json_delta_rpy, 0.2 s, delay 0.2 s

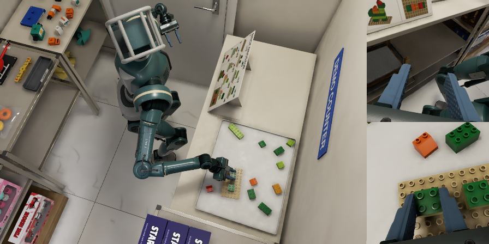R 377 -554 43, 65 -26 -71, -37 -93 1, 30. L 220 249 144, 23 -85 -47, -97 -26 0, 46. Base. Camera 130 -947 1741, 3 40 -92, 98 -18 -5

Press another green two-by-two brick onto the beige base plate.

{"right": {"grip": 0.00}}
